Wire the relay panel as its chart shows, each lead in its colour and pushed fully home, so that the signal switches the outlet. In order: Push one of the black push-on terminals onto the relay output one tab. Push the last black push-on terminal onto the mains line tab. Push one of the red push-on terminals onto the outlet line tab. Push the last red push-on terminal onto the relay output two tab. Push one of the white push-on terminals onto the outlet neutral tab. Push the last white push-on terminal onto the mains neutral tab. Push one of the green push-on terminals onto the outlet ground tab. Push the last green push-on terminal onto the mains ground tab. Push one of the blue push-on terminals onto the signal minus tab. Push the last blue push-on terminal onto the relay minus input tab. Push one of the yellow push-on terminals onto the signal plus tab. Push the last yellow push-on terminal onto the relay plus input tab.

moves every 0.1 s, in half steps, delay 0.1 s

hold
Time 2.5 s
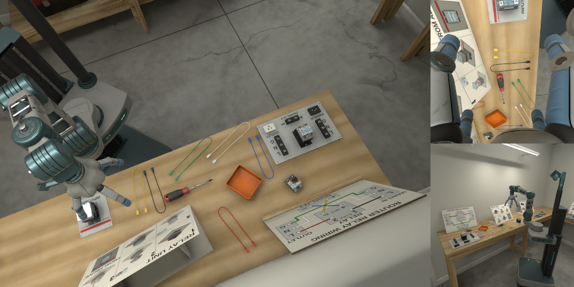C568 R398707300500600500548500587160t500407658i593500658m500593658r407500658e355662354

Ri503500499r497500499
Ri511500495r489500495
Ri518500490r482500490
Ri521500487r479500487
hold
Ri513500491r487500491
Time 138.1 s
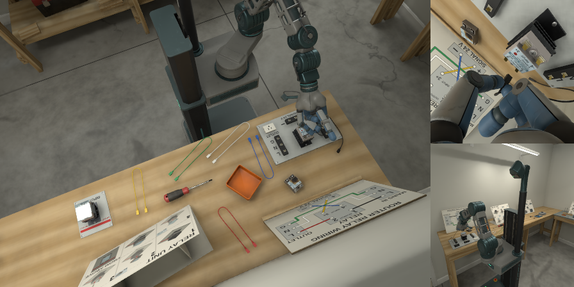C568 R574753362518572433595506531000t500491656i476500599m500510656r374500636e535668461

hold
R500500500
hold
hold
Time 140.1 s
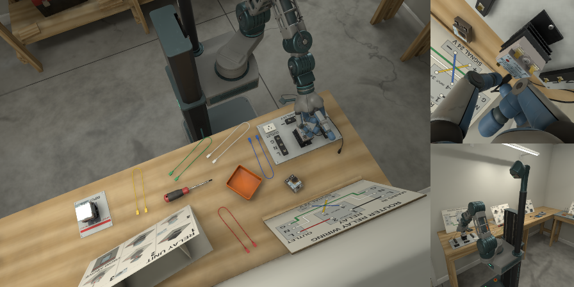C568 R574757363524570433593503535001t500486660i476500599m500507654r374500636e535668459

R500504503
R501498502
R501494502t500504496
R500488500t500504495
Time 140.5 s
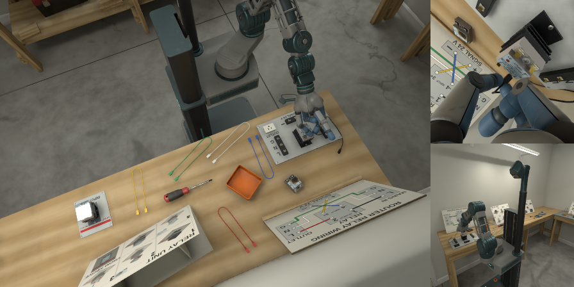C568 R574757363523570433594503535000t500489659i476500599m500508655r374500636e535668460

R500488500
Rt500509493
Rt500512493
Rt500515493
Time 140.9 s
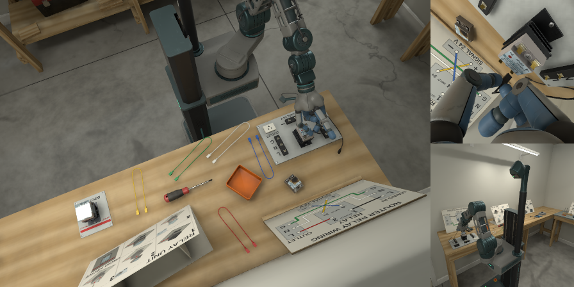C568 R574755363523571433593503535001t500487657i476500599m500507654r374500636e535668461

hold
R500502500497500500500
R503504500494502502500
R506504501490506503500
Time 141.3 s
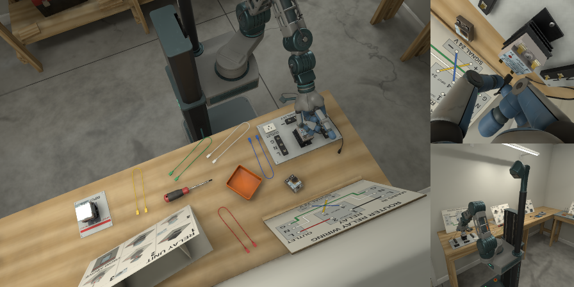C568 R574755363523570433593503535000t500490657i476500599m500510655r374500636e535668461

R507502502488506504500
R504502502488504504500
R501504502
R501506502
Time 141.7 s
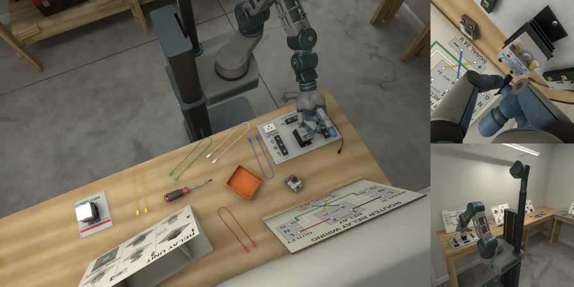C568 R575756363519565427594508532000t500491657i476500599m500510655r374500636e537669461

R501506502
R500506500
hold
R500504497
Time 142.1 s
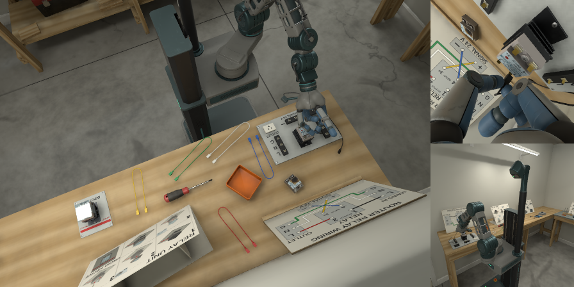C568 R575756363519564426594508532000t500491657i476500599m500510655r374500636e537669461

Rt500499502
R500504497
R500506500t500500503
R498508501t500503500
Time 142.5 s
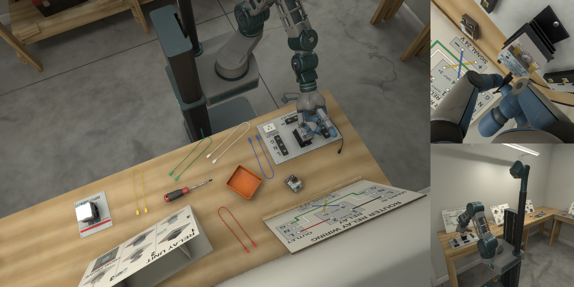C568 R576756363519564426594508532001t500488659i476500599m500508655r374500636e538669460

R498510504t500507497
R500512503500500500500t500511493
hold
Rt500504496
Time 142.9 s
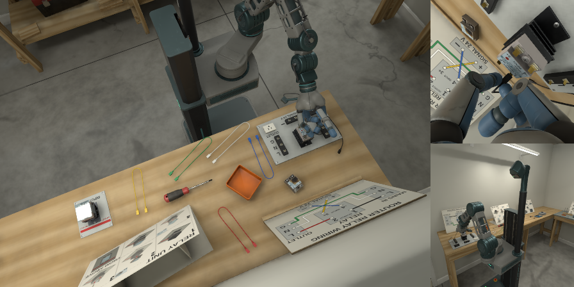C568 R575757363519564425595509531000t500487660i476500599m500506654r374500636e538669460

Rt500506495
Rt500509494
Rt500513493
Rt500516493
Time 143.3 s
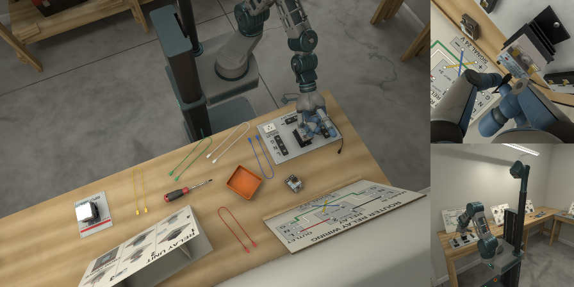C568 R576757363519563425595509531000t500487658i476500599m500506653r374500636e538669460

R500506503t500518492
R500502503
R501498504
R501492504
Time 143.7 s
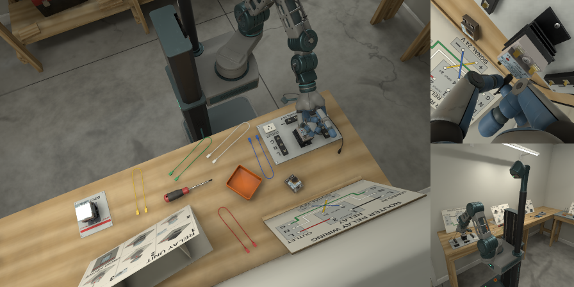C568 R575757363519564425595509531000t500491658i476500599m500509655r374500636e538669460

R502490503
R503492500
hold
hold
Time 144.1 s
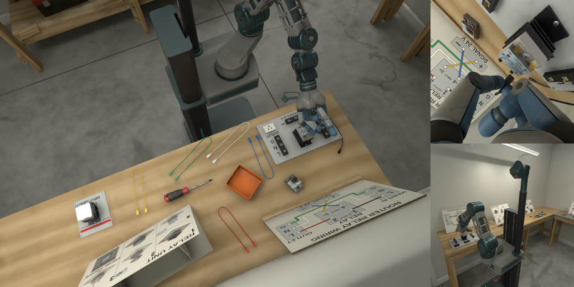C568 R575755363519564426594509532000t500492657i476500599m500511656r374500636e537669461

hold
R497502500495498497500
R496502501489496493500
R494502502487496490500
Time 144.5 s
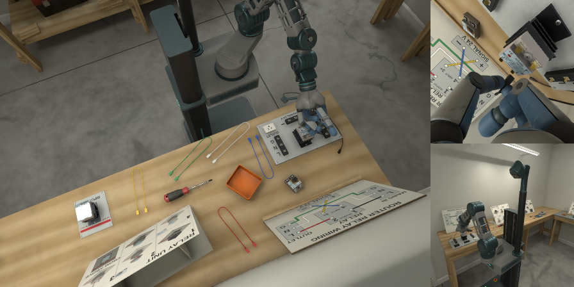C568 R575756363521562424594508532000t500492657i476500599m500511656r374500636e537669461

R493502501486496488500
R494504499486494488500
R496504501488494492500
R496502501492498496500
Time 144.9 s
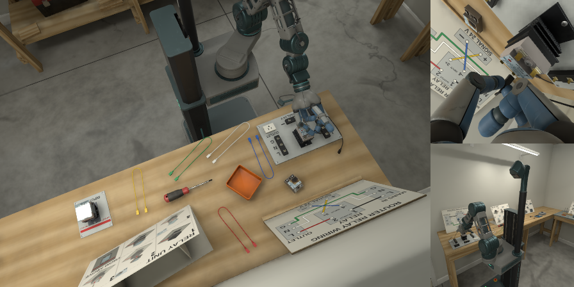C568 R574756363528552420594504535000t500492657i476500599m500511656r374500636e535669460

R498502501496500498500e508498494
R500504500
R502508499
R500508500
